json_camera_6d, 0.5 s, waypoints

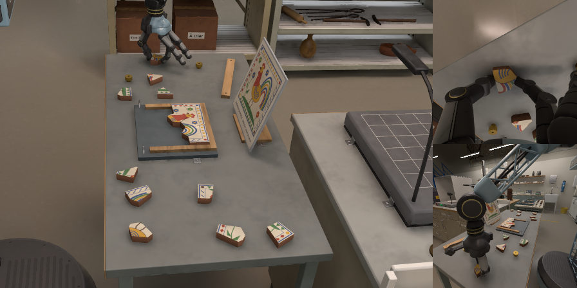R -239 -351 2159, -4 82 57, 94 23 -26, 36, tips 0 -31 176, 30 126 155, 0 29 179, -30 126 155. Base. Camera 1013, 7 -81 -58
{"arm": {"position": [-0.239, -0.351, 2.159], "rotation": [0.340, -0.525, 0.780, 0.939, 0.227, -0.257], "gripper": 0.036, "thumb": [0.000, -0.031, 0.176], "index": [0.030, 0.126, 0.155], "middle": [0.000, 0.029, 0.179], "ring": [-0.030, 0.126, 0.155]}, "base": [0.000, 0.000, 0.000]}

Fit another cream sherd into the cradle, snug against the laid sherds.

{"arm": {"position": [-0.234, -0.368, 2.131], "rotation": [0.316, -0.531, 0.786, 0.948, 0.214, -0.236], "gripper": 0.021, "thumb": [0.000, -0.026, 0.175], "index": [0.030, 0.125, 0.156], "middle": [0.000, 0.021, 0.177], "ring": [-0.030, 0.127, 0.155]}, "base": [0.000, 0.000, 0.000]}
